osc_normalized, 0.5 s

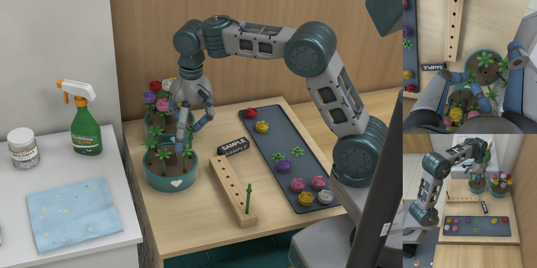R 521 329 174, 0 0 -100, 53 85 0, 13, tips 0 -16 157, 107 0 150, 0 16 157, -109 0 150. Base. Camera -561 643 1059, 74 -24 -63, -29 -96 2

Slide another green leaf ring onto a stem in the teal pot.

[0.001, 0.001, -0.062, 0.000, 0.000, 0.000, 1.00, 0.000, 0.000, 0.000, 0.000, 0.000, 0.000, 0.000, 0.000, 0.000, 0.000, 0.000, 0.000, 0.000, 0.000, 0.000]
